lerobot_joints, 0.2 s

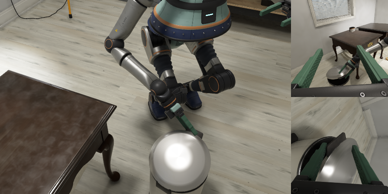R joints -4 38 -24 98 -137 28 -77, 458 -212 452, 67 39 -63, 71 -9 69, 59. L joints 26 49 -13 122 120 -54 134, 390 87 873, 16 -98 -7, -99 -16 -3, 80. Torso joints 84. Camera 996 -633 1327, -65 26 -72, 37 93 0
{"right_j1.pos": -4.2, "right_j2.pos": 37.5, "right_j3.pos": -24.0, "right_j4.pos": 97.7, "right_j5.pos": -136.9, "right_j6.pos": 28.0, "right_j7.pos": -77.1, "right_grip.pos": 73, "left_j1.pos": 25.6, "left_j2.pos": 49.0, "left_j3.pos": -13.2, "left_j4.pos": 122.3, "left_j5.pos": 120.1, "left_j6.pos": -54.0, "left_j7.pos": 134.4, "left_grip.pos": 100, "t1.pos": 84.0}

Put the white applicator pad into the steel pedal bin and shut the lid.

{"right_j1.pos": -2.6, "right_j2.pos": 36.6, "right_j3.pos": -29.6, "right_j4.pos": 93.5, "right_j5.pos": -139.7, "right_j6.pos": 23.7, "right_j7.pos": -83.9, "right_grip.pos": 73, "left_j1.pos": 25.6, "left_j2.pos": 49.0, "left_j3.pos": -13.1, "left_j4.pos": 122.3, "left_j5.pos": 120.1, "left_j6.pos": -54.0, "left_j7.pos": 134.3, "left_grip.pos": 100, "t1.pos": 84.0}
